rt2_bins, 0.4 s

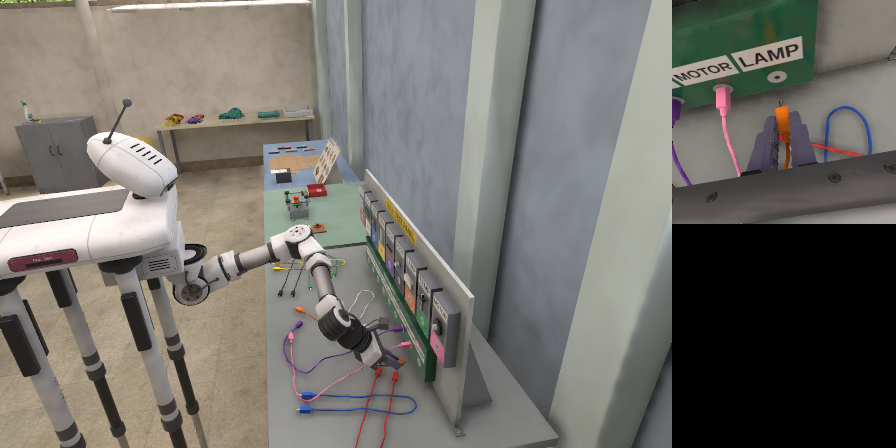R 748 -395 75, 71 -9 -70, -13 -99 0, 13. Base. Camera 375 -1157 879, 26 87 -42, 95 -30 -4

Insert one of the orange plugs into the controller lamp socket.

0 135 127 125 128 128 131 255 128 128 128
